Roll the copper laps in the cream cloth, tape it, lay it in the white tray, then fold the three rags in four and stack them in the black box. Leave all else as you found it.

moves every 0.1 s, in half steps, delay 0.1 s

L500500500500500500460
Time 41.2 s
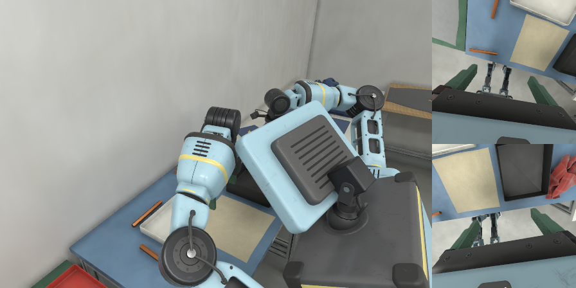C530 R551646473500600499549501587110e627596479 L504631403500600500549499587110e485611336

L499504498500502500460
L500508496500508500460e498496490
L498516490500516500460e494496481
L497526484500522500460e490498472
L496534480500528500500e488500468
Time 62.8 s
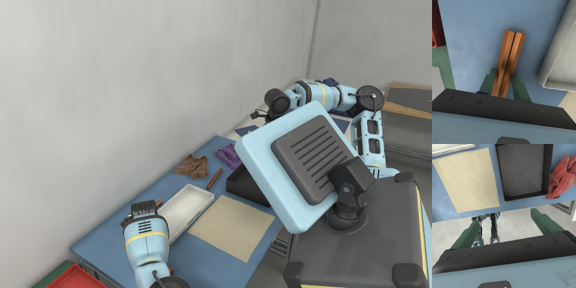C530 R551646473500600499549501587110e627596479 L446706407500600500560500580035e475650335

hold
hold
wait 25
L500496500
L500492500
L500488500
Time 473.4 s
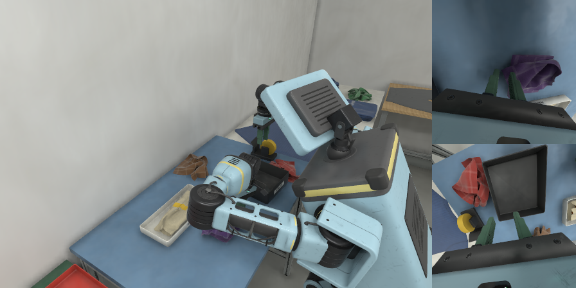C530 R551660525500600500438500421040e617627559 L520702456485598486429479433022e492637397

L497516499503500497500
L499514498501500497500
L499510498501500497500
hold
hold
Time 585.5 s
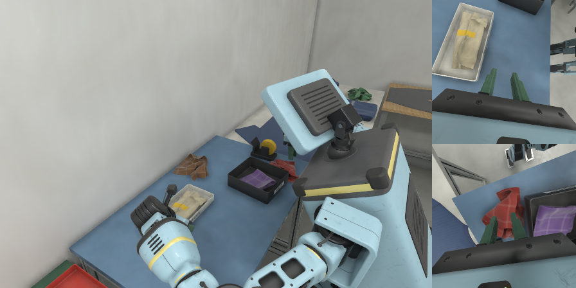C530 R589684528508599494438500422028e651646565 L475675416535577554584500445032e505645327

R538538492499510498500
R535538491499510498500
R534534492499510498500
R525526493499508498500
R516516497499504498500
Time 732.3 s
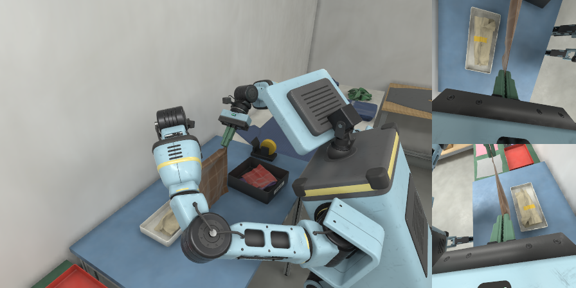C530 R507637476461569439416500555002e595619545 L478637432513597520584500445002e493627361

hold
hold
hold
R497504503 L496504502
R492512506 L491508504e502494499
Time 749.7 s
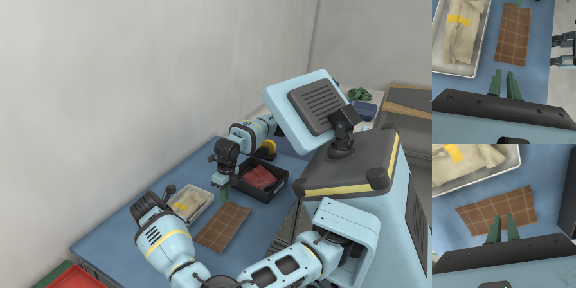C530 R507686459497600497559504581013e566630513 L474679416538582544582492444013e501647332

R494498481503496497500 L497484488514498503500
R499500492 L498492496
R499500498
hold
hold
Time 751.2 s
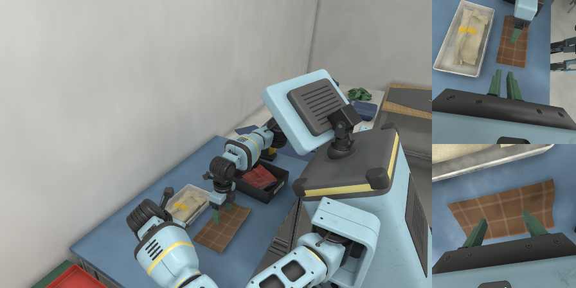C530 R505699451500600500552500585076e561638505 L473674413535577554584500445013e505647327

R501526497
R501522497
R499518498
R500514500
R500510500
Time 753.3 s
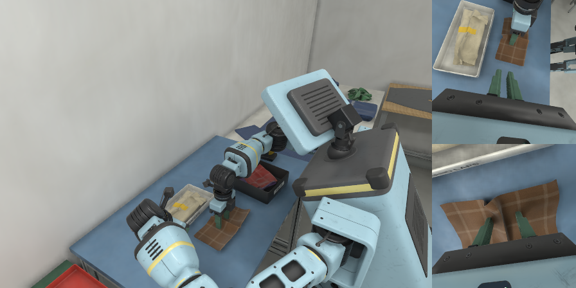C530 R505707450500600501552499585044e560641504 L473674413535577554584500445013e505647327

R500504500500500500494
hold
R500504500500500500494
hold
R498504501498500501494
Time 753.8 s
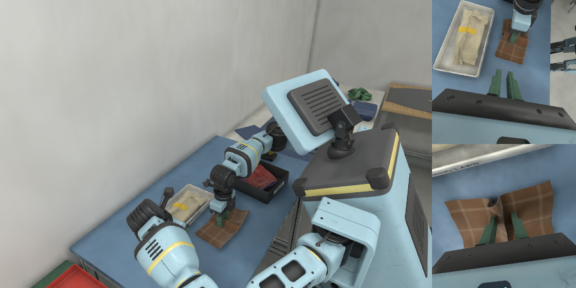C530 R505707450500600501552499586032e560641504 L473674413535577554584500445013e505647327

hold
R500504500499500498494
hold
R500504500500500500494
hold
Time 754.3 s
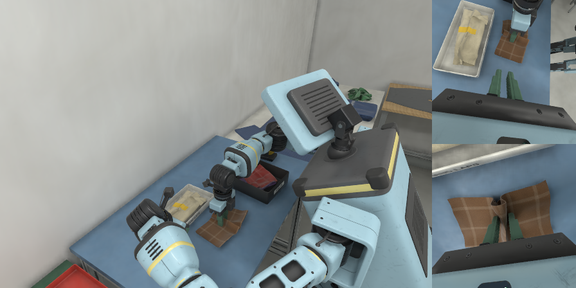C530 R505707450500600500552500586015e560642504 L473674413535577554584500445013e505647327

R500504500500500500495
hold
R500504500500500500497
hold
R500504500500500500497
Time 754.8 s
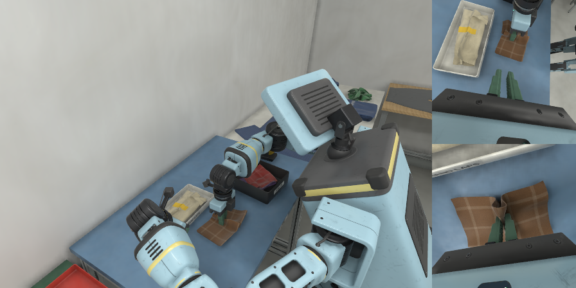C530 R505707450500600500552500586007e560642504 L473674413535577554584500445013e505647327

hold
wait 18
R500502500
R500498500
R500494500
R500490500
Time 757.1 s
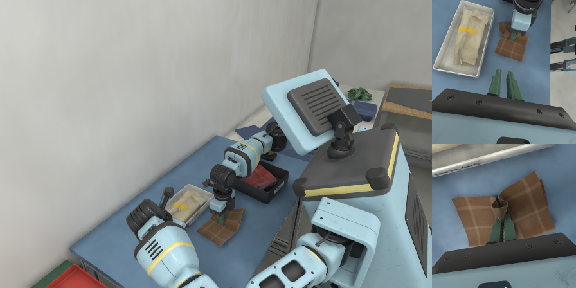C530 R505706450500600500552500586004e560642504 L473674413535577554584500445013e505647327

R501484502
R501480502
R500474500
R500470500
R500468500
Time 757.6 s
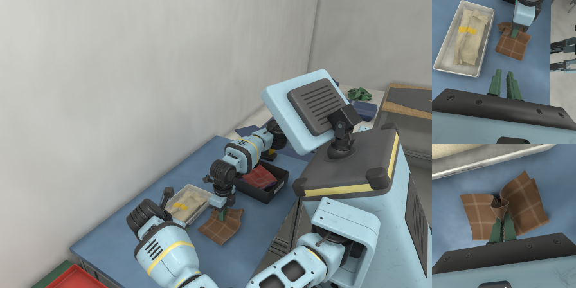C530 R505701450500600500552500586004e561639504 L473674413535577554584500445013e505647327

R500468500e503478501
R500464500
R500464500
R500466500e501500502
R498466501e500502500
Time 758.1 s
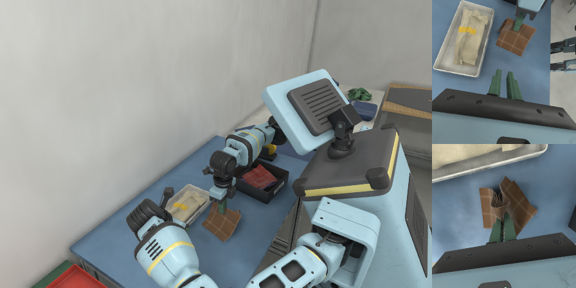C530 R505691450500600500552500585004e562634504 L473674413535577554584500445013e505647327

R499466503e503494501
R501464502e503492501
R503466503
R505466507
R507466512500502500500
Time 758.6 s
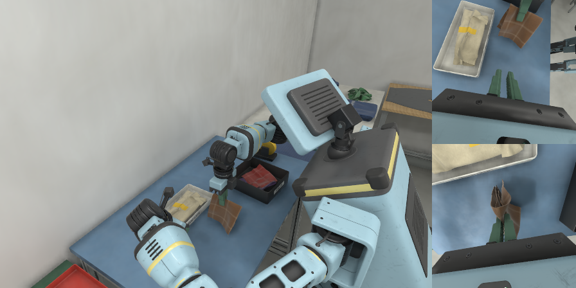C530 R506682451500600500552500585004e562633504 L473674413535577554584500445013e505647327

R509466516
R512470517500502500500
R515476520500502500500
R517484525500504500500
R519488529
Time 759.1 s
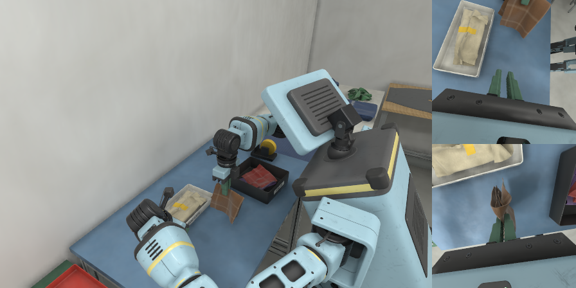C530 R509674456500600500554500584004e564629509 L473674413535577554584500445013e505647327

R520492531499504498500
R520494531499504498500
R519496529500504500500
R517496525500504500500e516492528
R512498517
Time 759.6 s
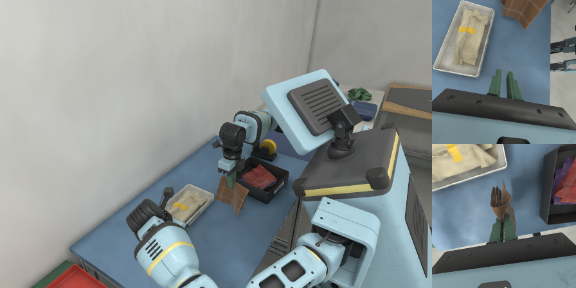C530 R514672464500600500557500582004e568628518 L473674413535577554584500445013e505647327

R507498510
hold
hold
R500500500
hold
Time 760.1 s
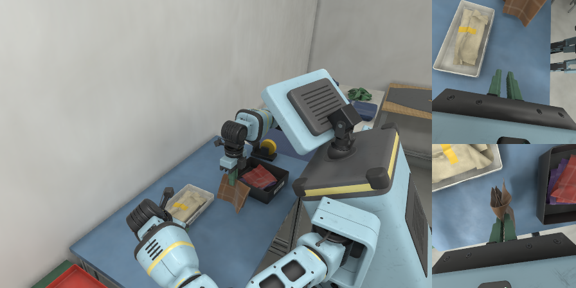C530 R515672466500600500557500582004e570627521 L473674413535577554584500445013e505647327

hold
hold
hold
hold
hold
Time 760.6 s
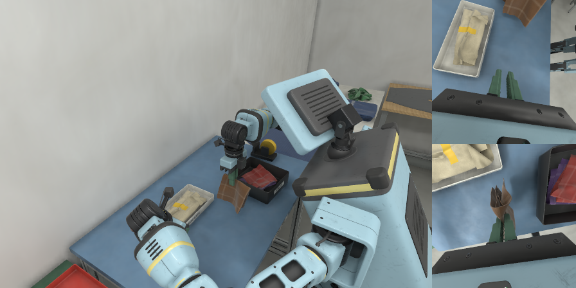C530 R515672466500600500557500582004e570627521 L473674413535577554584500445013e505647327

hold
hold
hold
hold
hold
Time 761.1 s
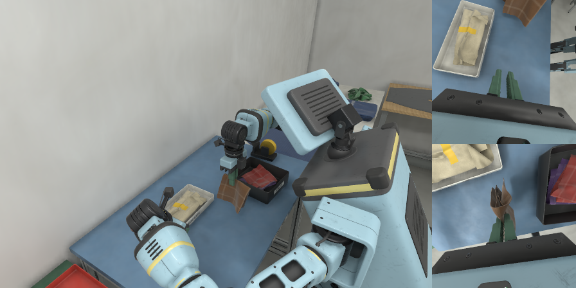C530 R515672466500600500557500582004e570627521 L473674413535577554584500445013e505647327

hold
hold
R505500507
R508500514
R514500527499502503500
R520500535
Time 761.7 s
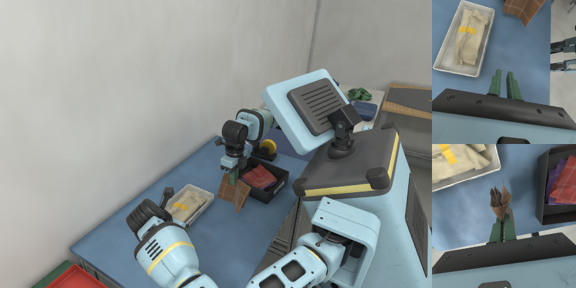C530 R516672467500600500557500582004e571627522 L473674413535577554584500445013e505647327

R524500540498500501500
R525500542496500502500
R525500542
R525500542498500501500e532502539
R525502542498500501500e534502538
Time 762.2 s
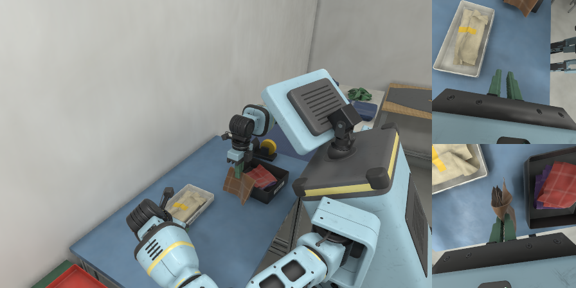C530 R522672478498600498558503581004e578629534 L473674413535577554584500445013e505647327

R522504541496500502500e536502537
R521504539494502502500e535506535
R523504538495502504500e535512535
R523506538495502504500
R522508536494502502500
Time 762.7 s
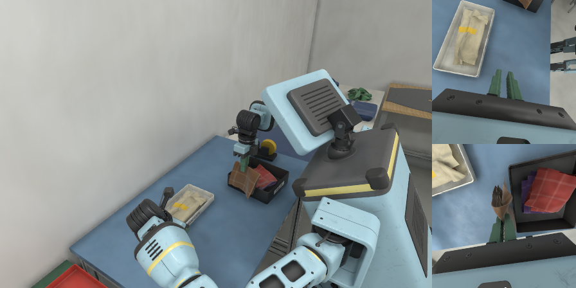C530 R528673489496600494558507581004e588631544 L473674413535577554584500445013e505647327

R521510534494500502500
R521510533493500505500
R520512531492500508500
R522514530492500508500
R521514528492500506500
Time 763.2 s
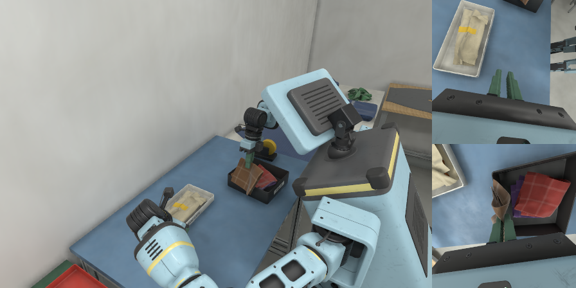C530 R534676499491599488558515580004e599636553 L473674413535577554584500445013e505647327

R520514526490500507500
R519516524490500507500
R518516523490500507500
R518516521491502508500
R517516519491500508500e547514517
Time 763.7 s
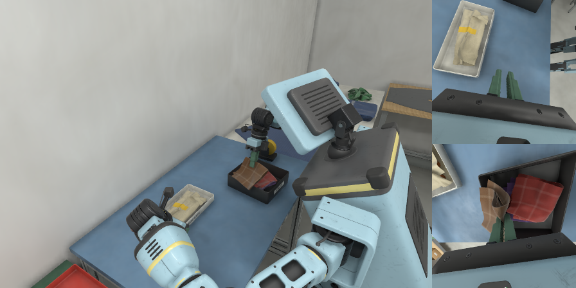C530 R539680506485597479557526578004e611642560 L473674413535577554584500445013e505647327

R514518518491500508500
R513518516490500507500
R513518514490500507500
R512522512492500506500
R510522513493500505500
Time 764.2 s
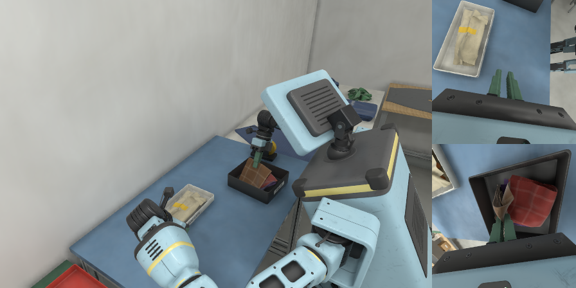C530 R543685510478593470555537575004e623647564 L473674413535577554584500445013e505647327

R509524511495500504500
R509524511495500504500
R508524509495500504500
R508522509
R508522508496500502500
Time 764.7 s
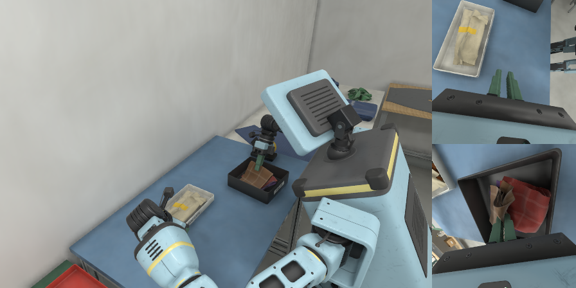C530 R546691513474590465553543573004e630652565 L473674413535577554584500445013e505647327

R508522508
R506520508498500501500
R506518508499500503500
R507518506497502503500
R504512505
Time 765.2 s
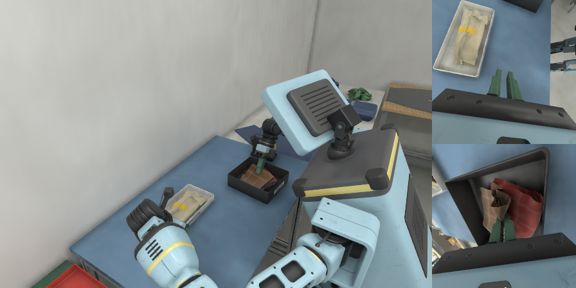C530 R548697516473589463552546572004e634655565 L473674413535577554584500445013e505647327

R503508503
R501504502
hold
hold
R500500500
R500500500500498500515
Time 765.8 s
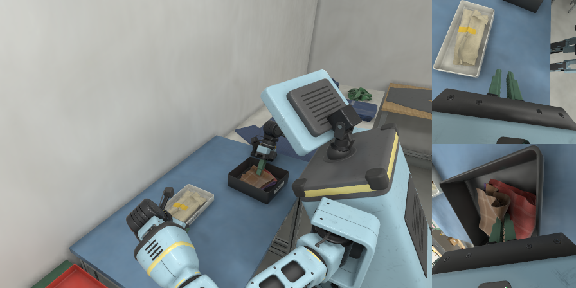C530 R548699516472588462552547571004e636656565 L473674413535577554584500445013e505647327

hold
R500498500
R501494502
R504490505
R505488507
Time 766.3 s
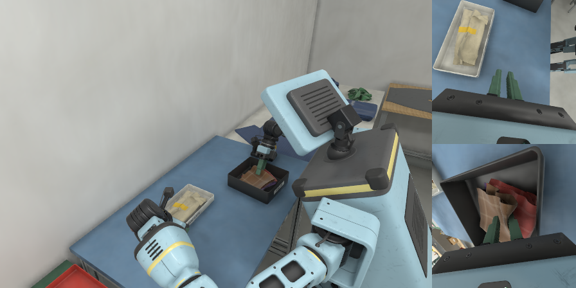C530 R548698516472588462552547572019e636656565 L473674413535577554584500445013e505647327

R505484507
R505482507
R506480508
R506480508
R506480508e509486501
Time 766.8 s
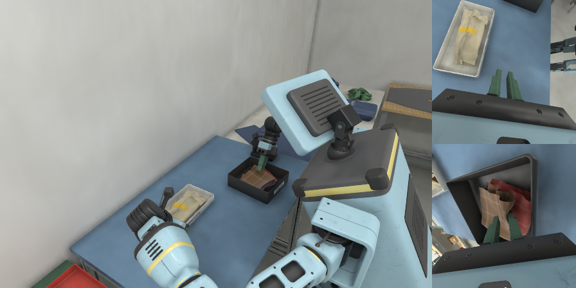C530 R550694518472588462552547572019e638654566 L473674413535577554584500445013e505647327

R505480507502500499500
R502478506503500497500
R498472501508500492500
R491464499515500489500
R488458497520500485500
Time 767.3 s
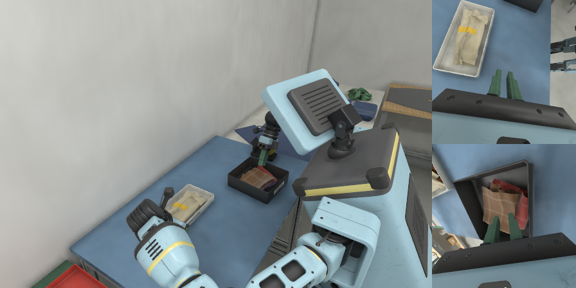C530 R551688520475590465553543573019e637650566 L473675413535577554584500445013e505647327

R486456493523500482500
R484456494523500483500
R486460493520500485500
R489470496515500489500
R493480499509500492500e472474490
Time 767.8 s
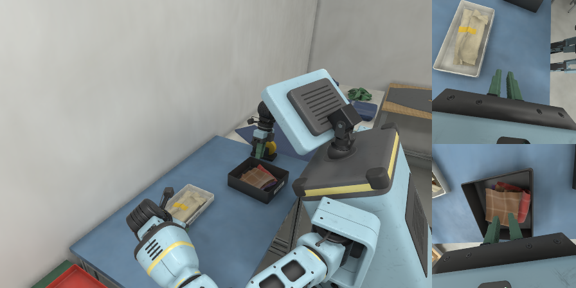C530 R547676519488598484558520579019e621641563 L473674413535577554584500445013e505647327

R497490499505500496500
hold
hold
hold
R504496498502500499540 L503496497498500501540
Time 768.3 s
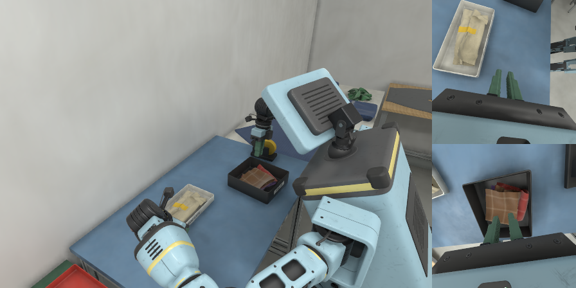C530 R546673518492599489558514580019e617637561 L473675413535577554584500445013e505647327

R510492498502500499540 L506492493496500502540
R519482494502498499540 L512484486495500504540
R527476493503498497528 L520478481493500505533
R535470491505498496500 L524474474492500506500
R540466492507498495500 L525470472488500507500
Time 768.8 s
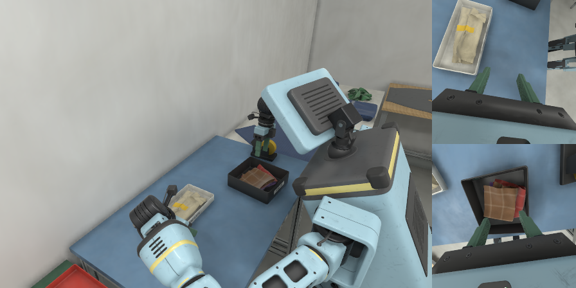C530 R550670517493599491558512581070e618635562 L476671410533580551584500446065e507646325

R542462491507496495500 L527468471488500507500
R541464489505496496500 L527470471488500507500
R541464489505498496500 L527470471488500507500
R539466490507498495500e515470496 L528470473490502507500
R535468491507498495500e520466496 L524472474490502507500
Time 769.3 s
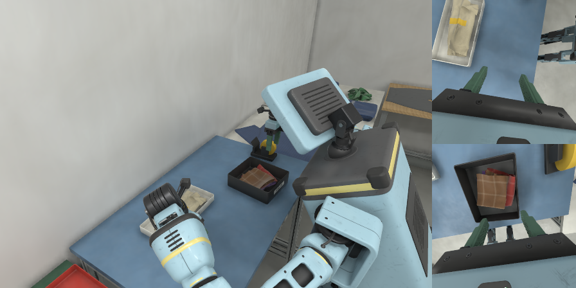C530 R561660515497600496556505583070e622630561 L483663402527587542584500446070e510643320

R530472494505498496500e519466494 L521476478492500506500
R522480495e517472495 L513480486495500504500
R514490496501498497500e507486497 L509490490496500502500
Re500498500
R500498500
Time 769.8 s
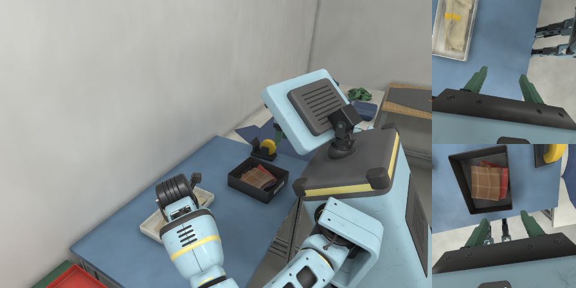C530 R569653513500600500555500584070e626622560 L488657397523590536584501446070e512643319

hold
hold
hold
hold
hold
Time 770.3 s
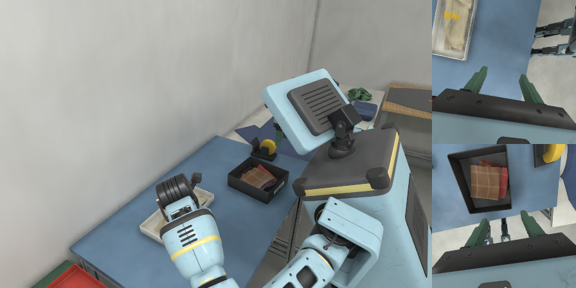C530 R569653513500600500555500584070e626622560 L488657397523591536584500446070e512643319

hold
hold
hold
hold
hold
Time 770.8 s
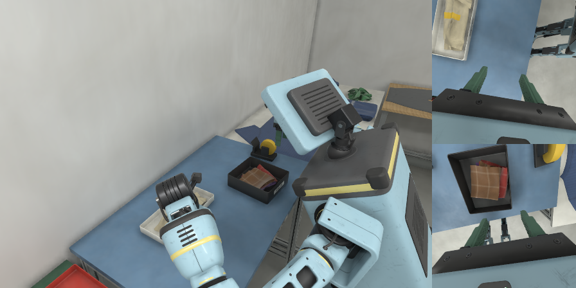C530 R569653513500600500555500584070e626622560 L488657397523591536584500446070e512643319

done
